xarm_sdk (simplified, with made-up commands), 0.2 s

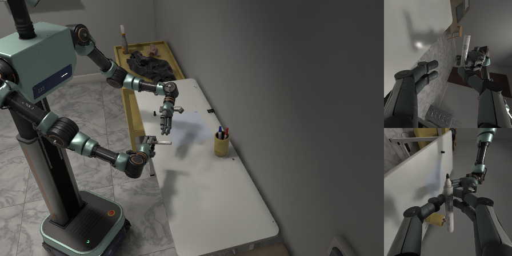R 545 103 1037, -23 93 -27, -17 24 96, 10, tips 0 -13 145, 12 15 146, -12 15 146. L 539 218 1031, 27 -87 -41, 3 -42 91, 37, tips 0 28 145, 12 -26 146, -12 -27 146. Camera 1213 -850 2046, -34 70 -62, 90 44 0
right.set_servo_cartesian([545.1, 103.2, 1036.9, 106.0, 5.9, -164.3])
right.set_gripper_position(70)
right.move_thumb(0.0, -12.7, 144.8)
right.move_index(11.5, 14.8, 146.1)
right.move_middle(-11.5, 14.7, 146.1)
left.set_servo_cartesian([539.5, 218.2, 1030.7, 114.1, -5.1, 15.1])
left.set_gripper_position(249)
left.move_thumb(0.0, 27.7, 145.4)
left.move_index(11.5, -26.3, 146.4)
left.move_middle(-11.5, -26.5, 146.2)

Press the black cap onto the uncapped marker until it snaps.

right.set_servo_cartesian([547.6, 101.7, 1037.3, 106.0, 5.6, -165.0])
right.set_gripper_position(0)
right.move_thumb(0.0, 11.1, 131.7)
right.move_index(11.5, -4.7, 137.8)
right.move_middle(-11.5, -4.8, 137.8)
left.set_servo_cartesian([506.4, 258.1, 1013.7, 123.1, -4.4, 14.6])
left.set_gripper_position(251)
left.move_thumb(0.0, 27.8, 145.3)
left.move_index(11.5, -26.1, 146.3)
left.move_middle(-11.5, -25.9, 146.1)
